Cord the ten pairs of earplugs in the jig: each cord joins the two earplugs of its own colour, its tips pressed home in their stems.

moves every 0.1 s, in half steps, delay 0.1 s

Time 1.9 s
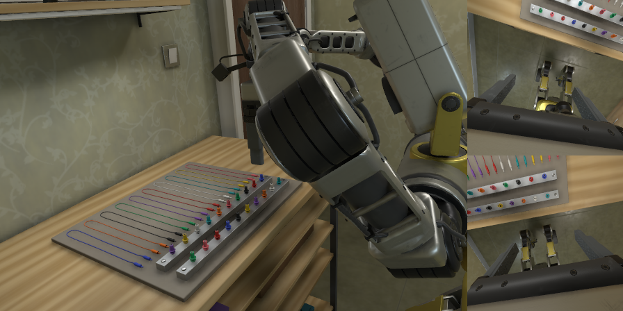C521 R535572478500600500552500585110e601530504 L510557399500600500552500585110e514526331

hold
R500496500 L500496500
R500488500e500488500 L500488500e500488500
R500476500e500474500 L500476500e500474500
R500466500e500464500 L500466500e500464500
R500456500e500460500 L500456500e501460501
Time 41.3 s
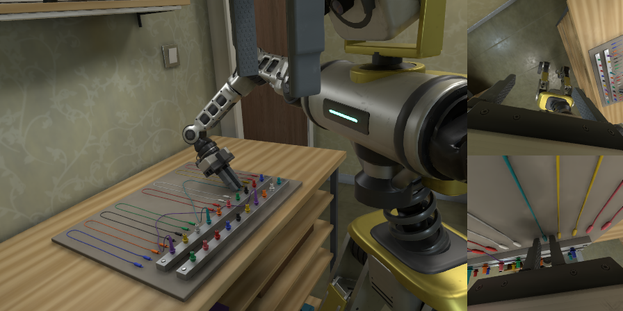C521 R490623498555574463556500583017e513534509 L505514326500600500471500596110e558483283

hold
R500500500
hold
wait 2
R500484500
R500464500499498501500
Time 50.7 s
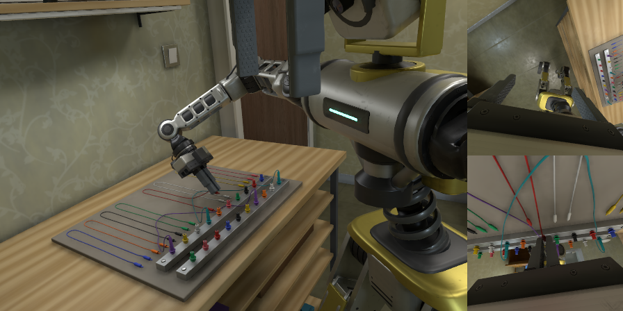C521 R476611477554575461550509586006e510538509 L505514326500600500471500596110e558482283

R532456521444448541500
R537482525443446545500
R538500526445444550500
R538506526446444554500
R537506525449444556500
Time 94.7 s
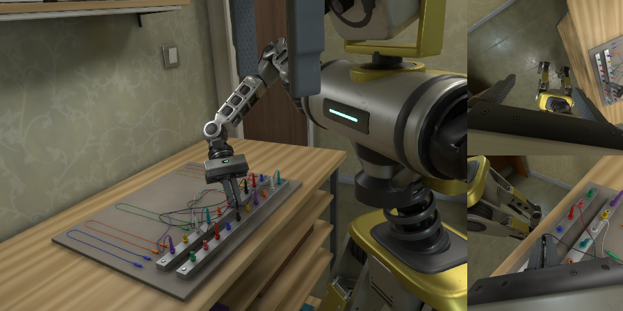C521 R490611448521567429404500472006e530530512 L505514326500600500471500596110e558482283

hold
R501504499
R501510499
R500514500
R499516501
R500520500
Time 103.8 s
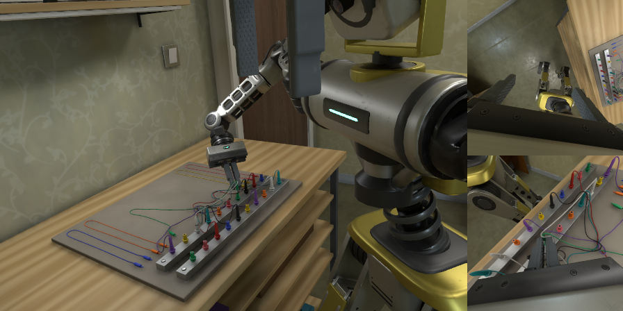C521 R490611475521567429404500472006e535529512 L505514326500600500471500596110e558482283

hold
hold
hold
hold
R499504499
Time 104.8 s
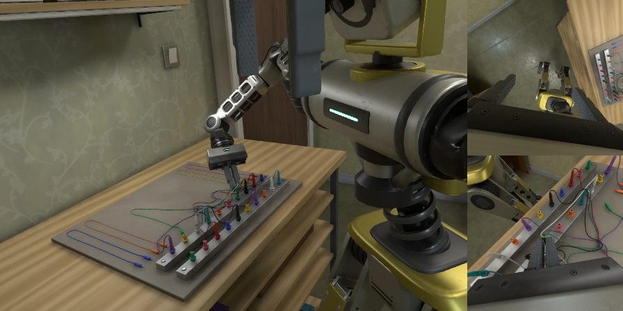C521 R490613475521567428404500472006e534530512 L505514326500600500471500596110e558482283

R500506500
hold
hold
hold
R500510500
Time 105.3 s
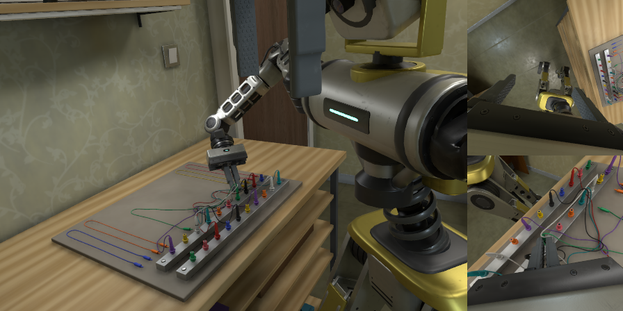C521 R490613475521567428404500472006e534530512 L505514326500600500471500596110e558482283

R500514500
R500518500
R500516500
hold
R500514500
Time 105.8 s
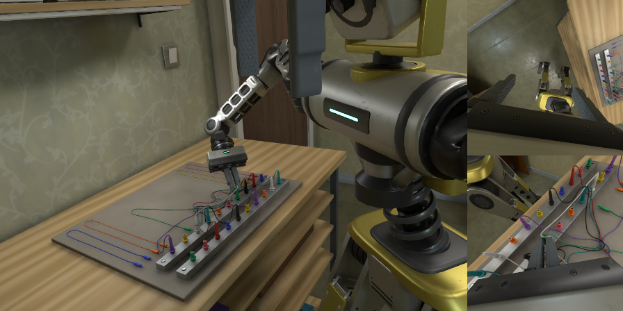C521 R490614475521566428404500472006e532531512 L505514326500600500471500596110e558482283

hold
R500512500
hold
hold
hold
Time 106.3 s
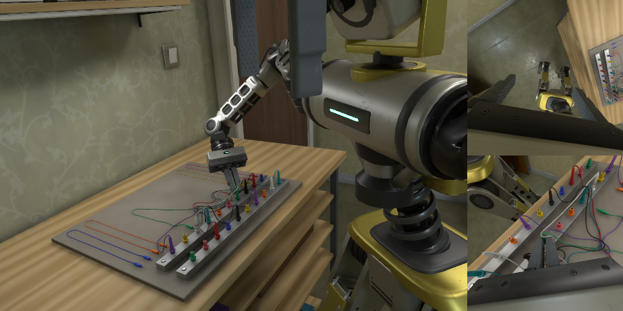C521 R490615475521566428404500472006e532531512 L505514326500600500471500596110e558482283

hold
hold
hold
hold
hold
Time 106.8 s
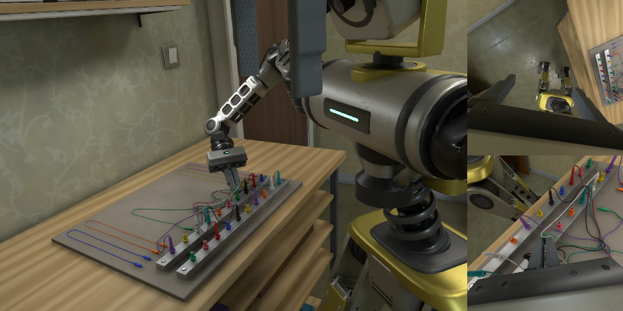C521 R490615475521566428404500472006e532531512 L505514326500600500471500596110e558482283

hold
hold
hold
hold
hold
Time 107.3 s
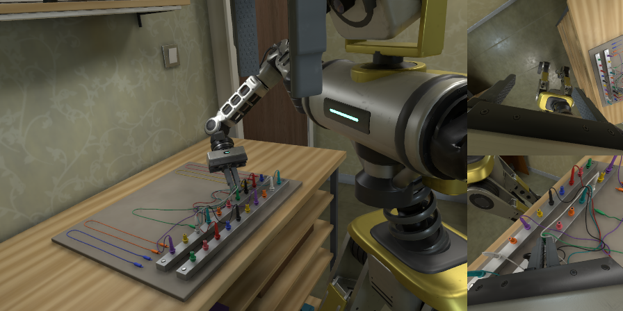C521 R490615475521566428404500472006e532531512 L505514326500600500471500596110e558482283

R500506500
R500502500503500500511
hold
hold
R500500500501500501500
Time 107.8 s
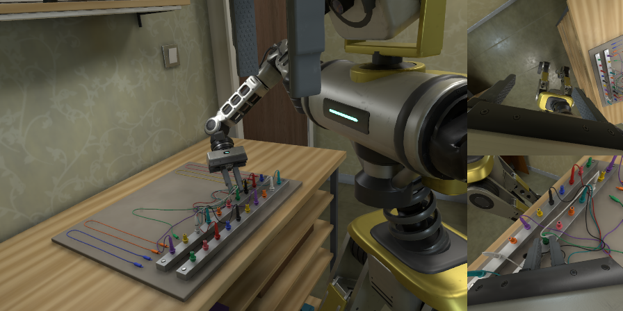C521 R490615475521567428404500472017e533531512 L505514326500600500471500596110e558482283

R499498501
R496486510
R494474519
R491462522503504494500
R488456519505510486500
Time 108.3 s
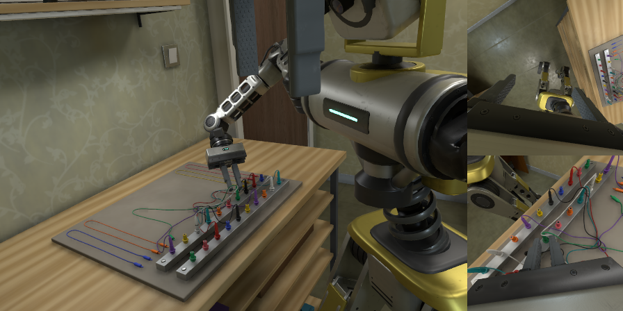C521 R489612477521567429404500472017e534530512 L505514326500600500471500596110e558482283

R483466501511522470500
R477484484517536451500
R470494473524544441500
R466496469528548436500
R466496466531550436500
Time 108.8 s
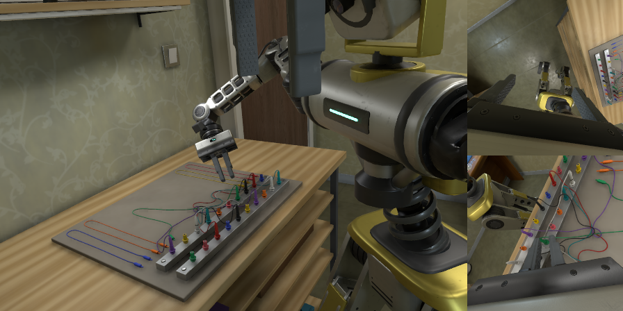C521 R483604477526569432406535499017e530529512 L505514326500600500471500596110e558482283

R464496465533552436500
R461496465535554437500
R461494465538554440500
R461494465539554441500
R460494464541554443500
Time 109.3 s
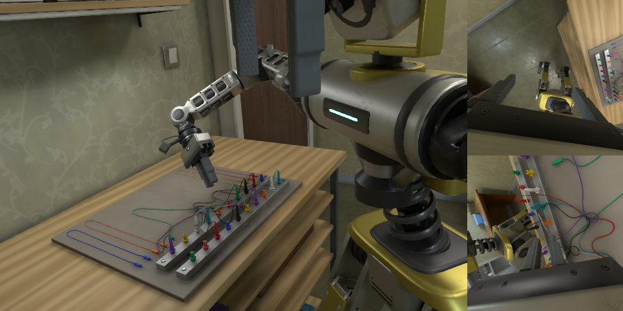C521 R473603467537571439454570554017e518533511 L505514326500600500471500596110e558482283

R458496463542554444500
R457500461543554447523
R455514460545556449500
R457528461547556451500
R461546465547554454500e439534464
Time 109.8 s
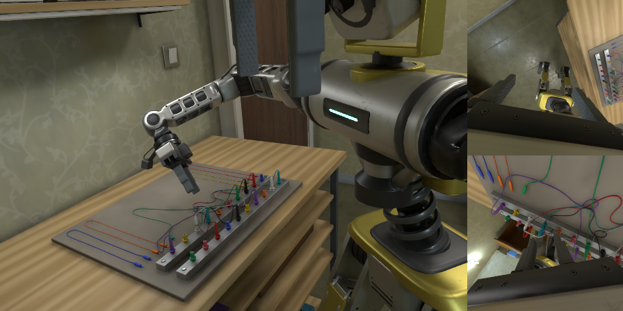C521 R462603457545573448524546585040e503543505 L505514326500600500471500596110e558482283

R466558469545550459500
R476548479534538471500
R490532491522526482500
R494514497
R499504499503504500500
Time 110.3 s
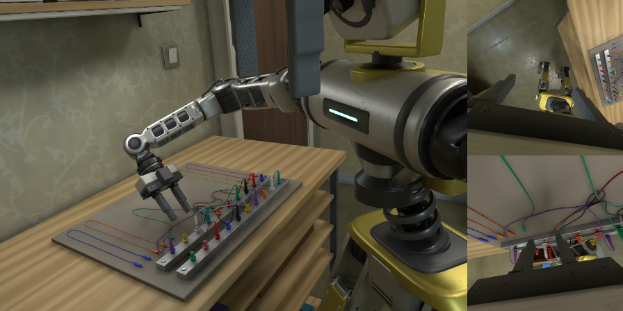C521 R454615450550574455566502575040e491551497 L505514326500600500471500596110e558482283

hold
hold
R490508481500514500504
R479516460500528500500
R478520453500532500500
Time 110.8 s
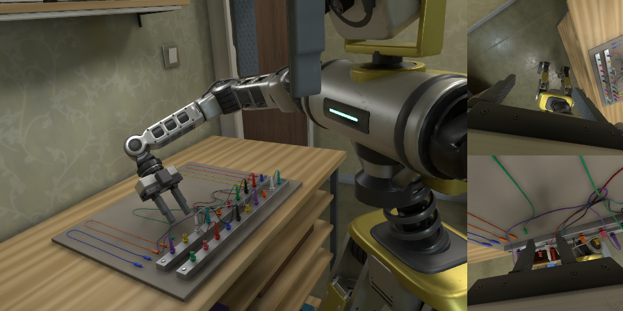C521 R453616448547574453570500571041e491551497 L505514326500600500471500596110e558482283

R479520457500530500500
R487520472500520500500
R495520490
R500514500
hold
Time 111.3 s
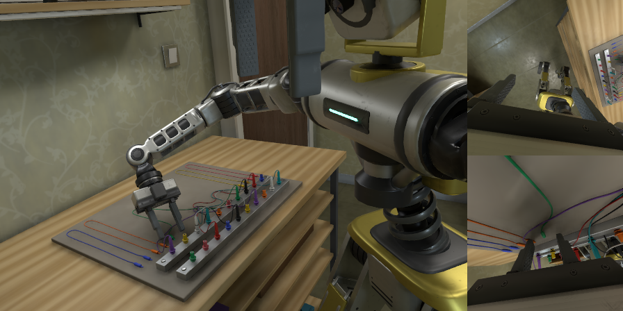C521 R449622439537574444584500555044e490554496 L505514326500600500471500596110e558482283

R500500500
R500500500499500501469
hold
hold
hold
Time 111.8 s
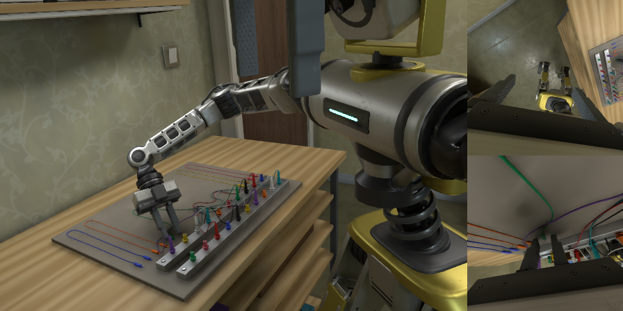C521 R449623439536574444584501555013e490554496 L505514326500600500471500596110e558482283

hold
hold
R500502500
R500504500500500500487
R500504500
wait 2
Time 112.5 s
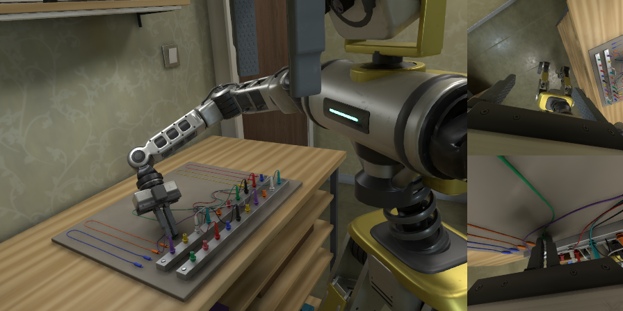C521 R449623439536574444584501555006e490554496 L505514326500600500471500596110e558482283

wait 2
R500488500
R500466500500498500500
R501438499495490506500
R504418498488480516500
R508416494478464531500
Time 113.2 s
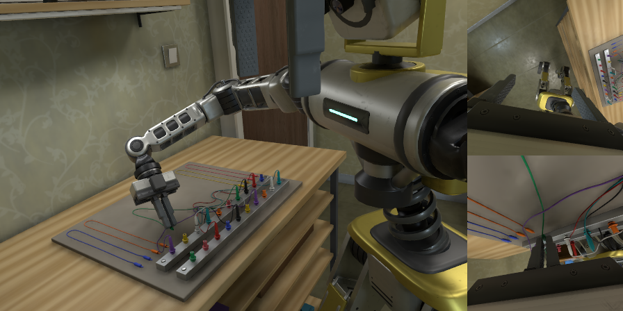C521 R449613439536574444581505559006e492552497 L505514326500600500471500596110e558482283

R515428486470450543500
R520456478466442550500
R523484472466440553500
R522500469466440556500
R521502471465440557500
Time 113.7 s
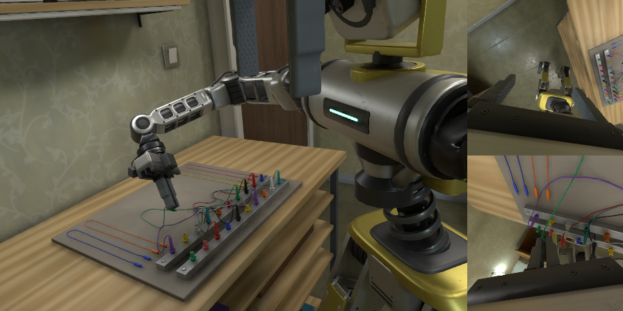C521 R454600434533572440531552580006e497547502 L505514326500600500471500596110e558482283

R520504469466440558500
R518506468468440560500
R517506469469440561500
R517506469469442561500e503494503
R515506468471442562500
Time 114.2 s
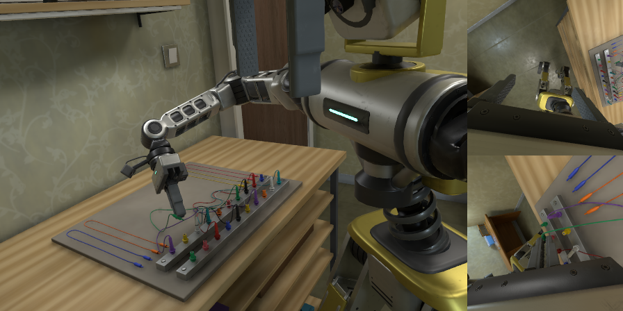C521 R459602425529570435453569554006e500547503 L505514326500600500471500596110e558482283

R514504467472442564500
R515506465472442564500
R514504464472444564500
R511504467476446562500
R508508470479450559500
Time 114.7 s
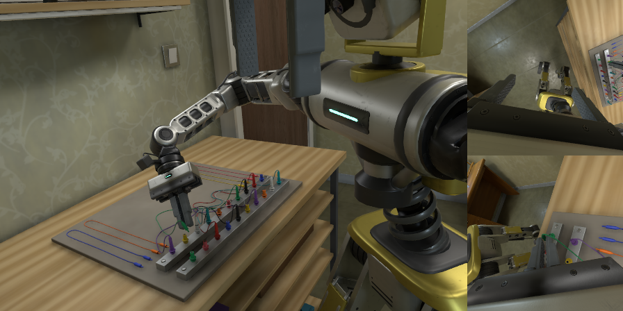C521 R463603416523568430405531499006e500547503 L505514326500600500471500596110e558482283

R507522477484462545500
R505534486490476529500
R503532494495490514500
R500522500
R499512501500500500500
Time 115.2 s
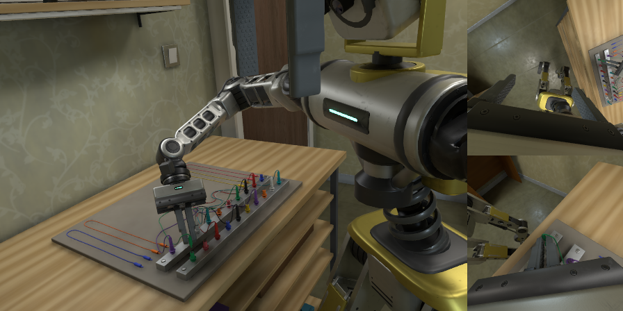C521 R465610411520567429404500472006e499551502 L505514326500600500471500596110e558482283

hold
hold
hold
R501506499
R500510500
R500512500
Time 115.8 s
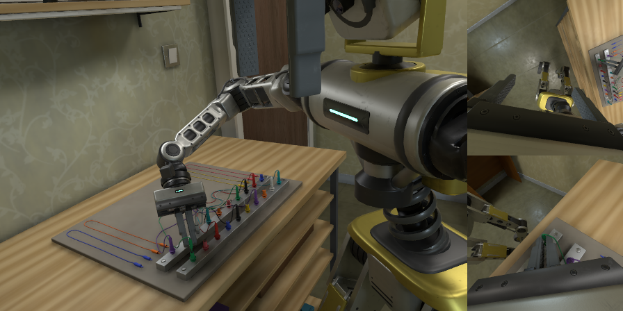C521 R465611411521567429404500472006e499552502 L505514326500600500471500596110e558482283

R500512500
hold
hold
hold
R500512500
R500516500
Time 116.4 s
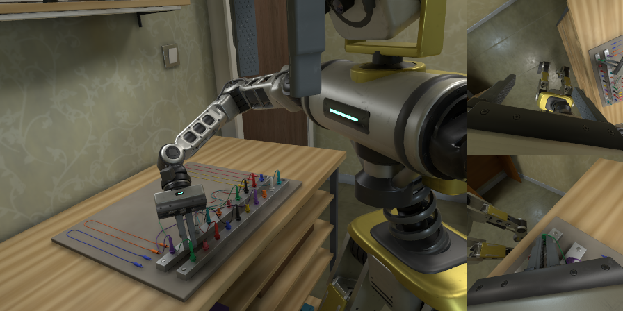C521 R464613411521567428404500472006e498552502 L505514326500600500471500596110e558482283

R500518500
R500520500
hold
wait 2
R500508500
R500502500503500500511
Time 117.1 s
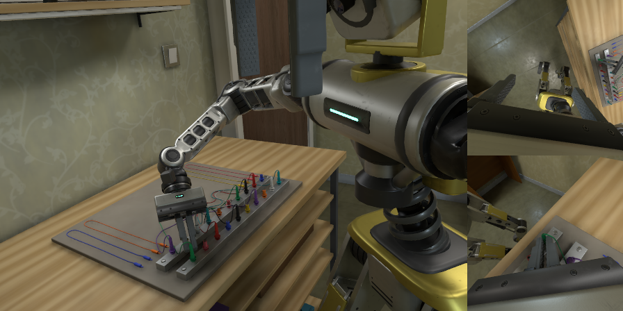C521 R464614411521566428404500472006e498553501 L505514326500600500471500596110e558482283

hold
R501500499501500501500
hold
R500498503
R495486512
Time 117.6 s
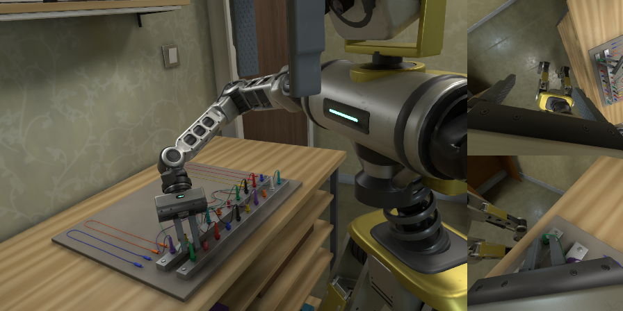C521 R465614411521567429404500472017e498553501 L505514326500600500471500596110e558482283

R494472522
R495460533
R494456543
R496474564
R501498582
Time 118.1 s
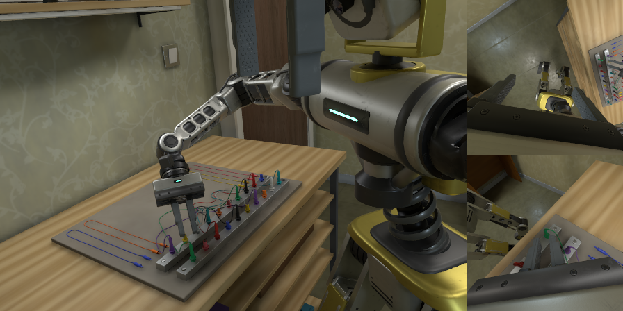C521 R463607418521567429404500472017e502547504 L505514326500600500471500596110e558482283

R505518590
R505526588
R503522562
R503518532
R502518504
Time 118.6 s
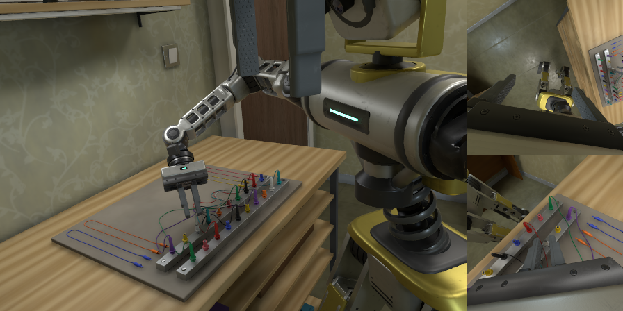C521 R464609438520567428404500472017e510539508 L505514326500600500471500596110e558482283

R504518487
R505514483
R504510487
hold
hold
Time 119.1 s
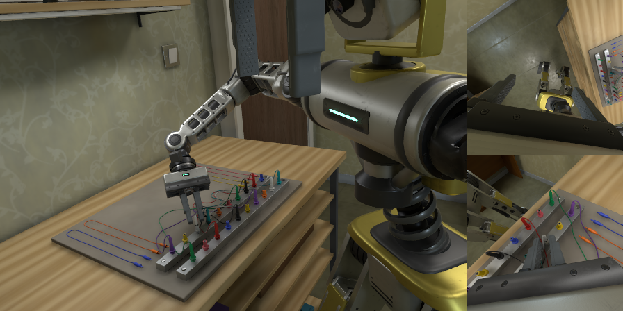C521 R465614438521567429404500472017e508541508 L505514326500600500471500596110e558482283

hold
hold
R500500500500500500483
hold
hold
hold
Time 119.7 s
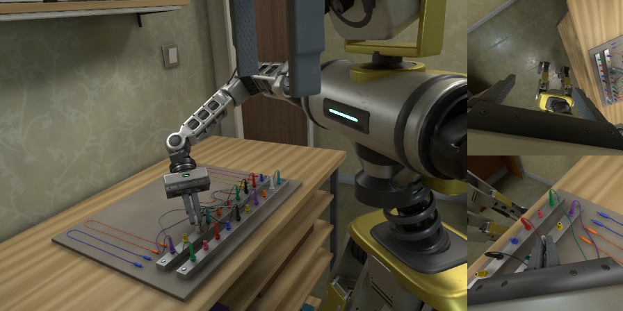C521 R465614438521567429404500472006e508541508 L505514326500600500471500596110e558482283

hold
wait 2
R500502500
R500506500
R500510500
R501514501
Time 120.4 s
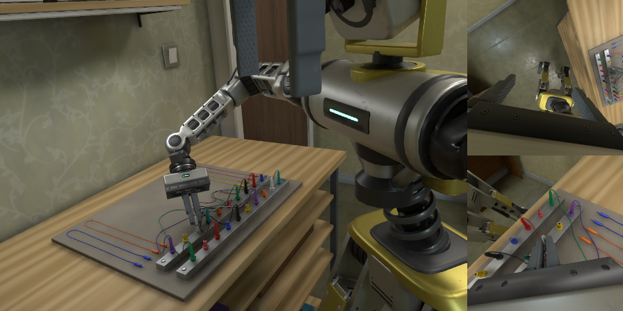C521 R465614438521567428404500472006e508542508 L505514326500600500471500596110e558482283

hold
hold
R501506501
R501502501503500500511
hold
hold
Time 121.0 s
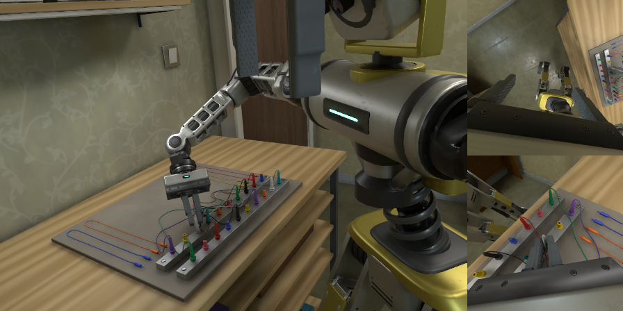C521 R465615438521567428404500472017e508542508 L505514326500600500471500596110e558482283

hold
R500498500
R498486509
R494472519
R490460523503504494500
R487456518506510484500
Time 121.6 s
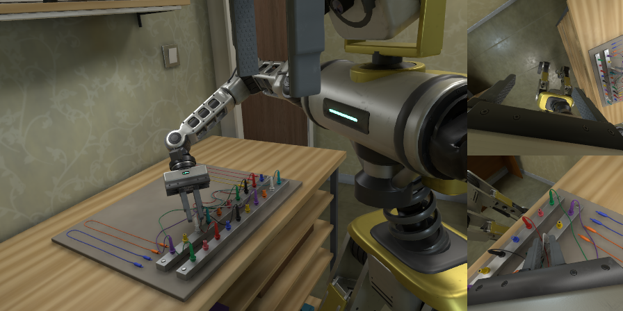C521 R464612440521567429404500472017e509540508 L505514326500600500471500596110e558482283

R482468505512524465500
R477484490520536445500
R471494482528544433500
R466496478536550427500e451542474
R463496475540554429500e443534468
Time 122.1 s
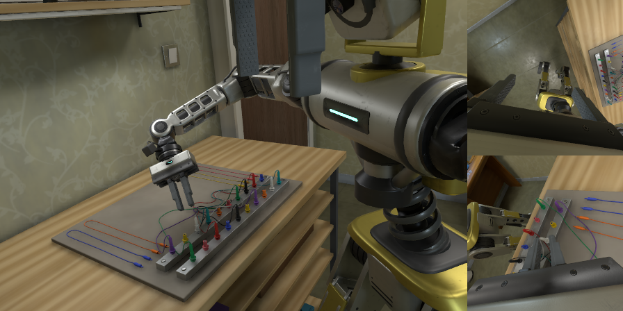C521 R460605441528568432406533495017e505544506 L505514326500600500471500596110e558482283

R460494475543554431500
R460494475546556434500
R460494472549556437500
R459494471552556439500
R457498470554558441500
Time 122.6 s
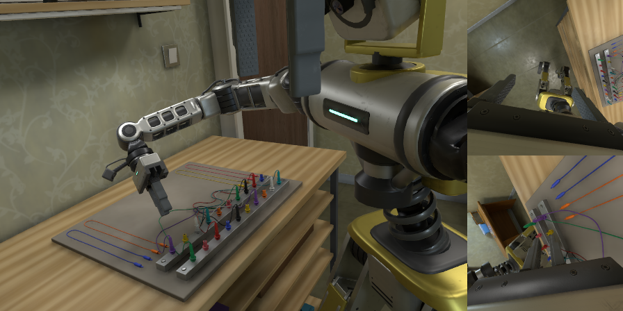C521 R448603434543571444464570561017e489552495 L505514326500600500471500596110e558483283

R457512470555558445500
R457528470558558450500
R460546472558556453500e449506425
R466558478556552459500
R477548484542540471500
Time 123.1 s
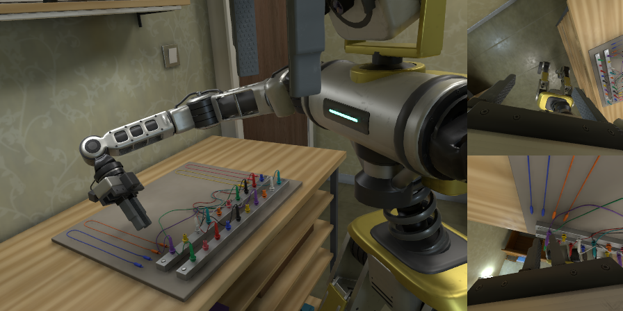C521 R437606426552573455529534589017e473555476 L505514326500600500471500596110e558483283

R487532491528526484500
R494516497514512494500
hold
hold
hold
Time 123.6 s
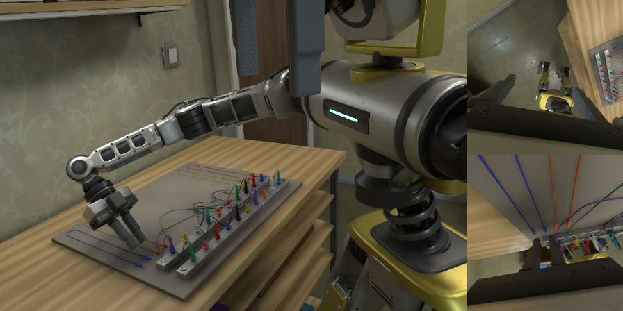C521 R433616423556574463556500583017e468557466 L505514326500600500471500596110e558483283

R515516492
R530534484
R525536487
R512528492
R504516496
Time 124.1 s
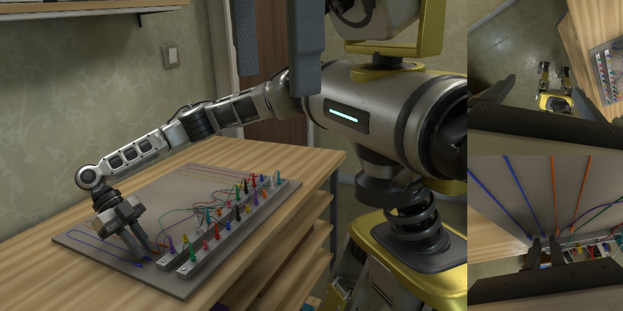C521 R437622421556574463556500583017e470560469 L505514326500600500471500596110e558483283

R501506499
hold
R500500500500500500483
hold
hold
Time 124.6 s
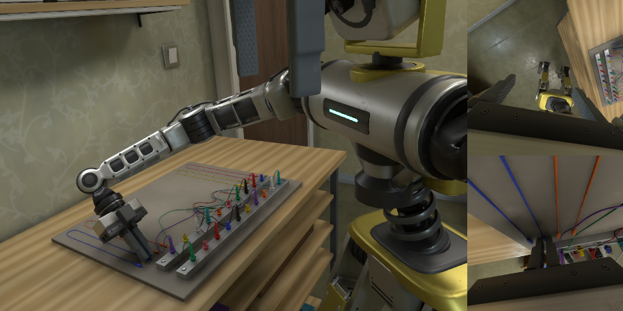C521 R438623420556574462556500583006e470561468 L505514326500600500471500596110e558483283

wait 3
R500484500
R500464500499498501500
R503438503492492506500
R509420505481482512500
R520416510463468523500e523468555
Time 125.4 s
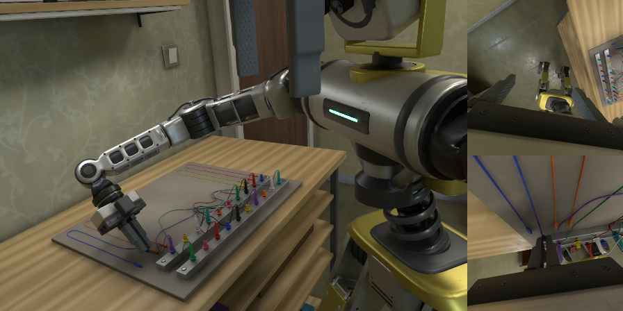C521 R438616420555574462553503584006e471558472 L505514326500600500471500596110e558483283

R535428515451454534500
R549456523445448540500
R559484527443446545500
R564500528445444550500
R564504528448444552500
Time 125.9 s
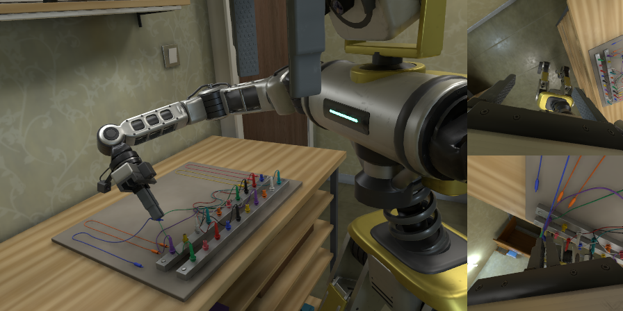C521 R449601425548573451506553585006e483553490 L505514326500600500471500596110e558483283

R562506526449446556500
R561506525452446559500
R559506524455446562500
R558506522455446565500
R558506522458446567500
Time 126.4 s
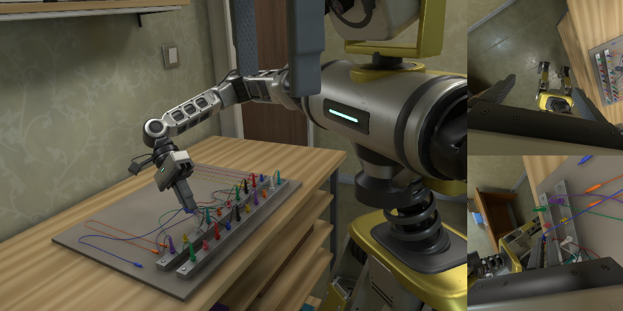C521 R466602432537570440436567539006e503545505 L505514326500600500471500596110e558483283

R556506521463448569500
R553506518467450570500
R546508517471454565500e553462510
R533520514480466549500
R520532507489478533500
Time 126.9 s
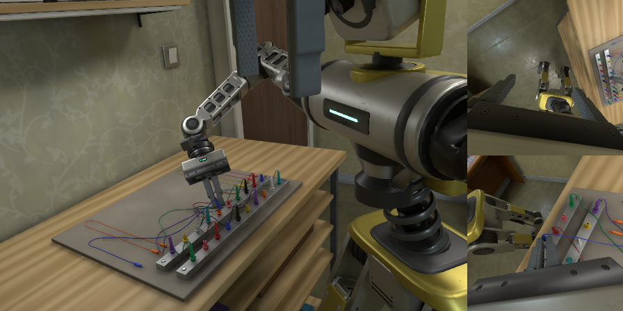C521 R481604438524568430403516482006e520530511 L505514326500600500471500596110e558483283

R510534504494488516500
R503524500
R500514500
hold
hold
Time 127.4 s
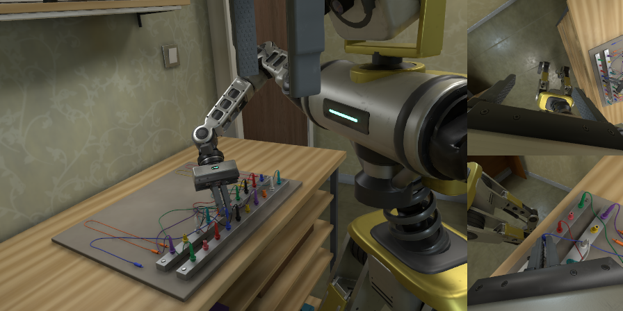C521 R484611439521567428404500472006e520531511 L505514326500600500471500596110e558483283

hold
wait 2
R500504500
R499510499
R499514499
R500516500
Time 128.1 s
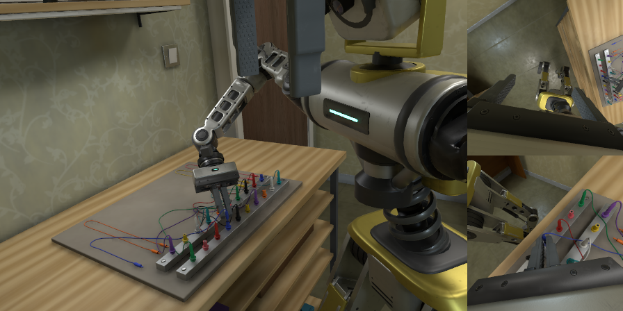C521 R483612439521567429404500472006e519532511 L505514326500600500471500596110e558483283

R500520500
R500522500
R500518500
hold
hold
hold
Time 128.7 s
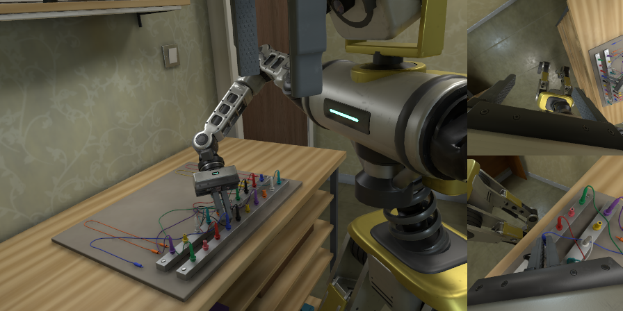C521 R483614439521566428404500472006e518533511 L505514326500600500471500596110e558483283

R500506500
R500502500504500501511
hold
hold
hold
R499496501
